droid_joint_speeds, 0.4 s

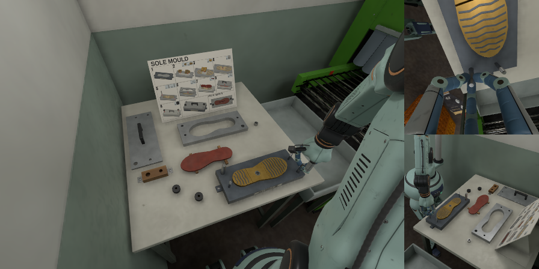R joints 47 19 124 12 32 -12, 256 -290 928, 1 0 -100, 71 -71 1, 6, tips 0 -12 146, 10 6 146, -8 4 146. Torso joints 279. Base. Head -19 50. Camera 45 185 1526, 61 -21 -76, -32 -95 0

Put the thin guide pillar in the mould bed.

[0.00, -0.03, -0.01, -0.01, 0.04, 0.01, 0.89, 0.000, -0.052, 0.022, 0.058, 0.036, 0.033, -0.060, 0.037, 0.033, 0.000, 0.000, 0.000, 0.000, 0.00, 0.00]
